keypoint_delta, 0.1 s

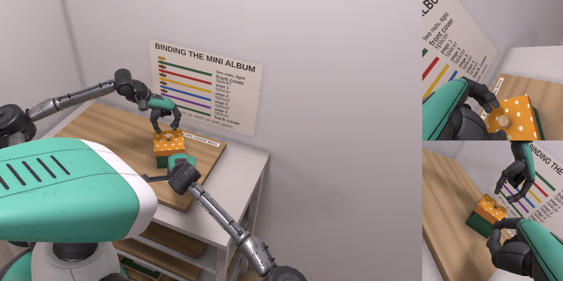R -83 803 730, -4 97 25, -13 -25 96, 0, tips 32 78 94, 29 110 122, 6 40 64, -10 38 59, -22 38 54. L -128 759 915, 4 100 -2, -89 2 -46, 35, tips 15 -22 124, 24 -71 126, 6 -72 125, -10 -40 66, -22 -39 60. Base. Camera 925, 2 66 75, 100 -2 0

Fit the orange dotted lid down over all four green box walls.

R500500500t500500500i500500500m500500500r500500500l500500500 L462481482515501507507496503t500500500i500499500m500501500r500500500l500500500 B500500500
